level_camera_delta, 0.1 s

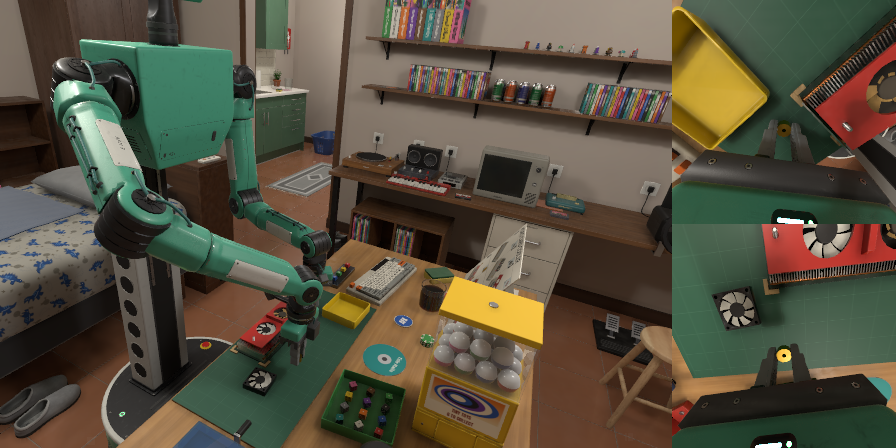R -36 704 746, -2 100 0, 38 0 92, 19. L -13 745 1027, 1 100 0, -99 1 -15, 19. Camera 773, 3 41 91, 100 -8 0

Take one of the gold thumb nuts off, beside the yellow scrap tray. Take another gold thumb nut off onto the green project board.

R502531500500538499481 L500506501500500500481
